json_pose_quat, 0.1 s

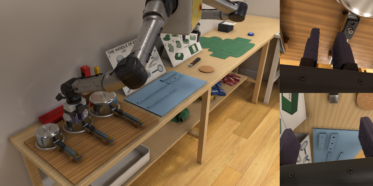R 29 -464 182, 1 14 -99, -100 6 0, 94. L 347 561 109, 0 1 -100, -34 -94 -1, 23. Base. Camera -350 1415 865, 34 -79 -51, -93 -37 -4
{"right": {"position": [0.029, -0.464, 0.182], "rotation": [0.051, -0.685, 0.725, 0.047], "gripper": 0.094}, "left": {"position": [0.347, 0.561, 0.109], "rotation": [0.005, -0.985, 0.173, -0.001], "gripper": 0.023}, "base": [0.000, 0.000, 0.000]}

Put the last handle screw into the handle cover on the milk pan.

{"left": {"position": [0.331, 0.506, 0.108], "rotation": [0.001, -0.985, 0.173, 0.000]}}
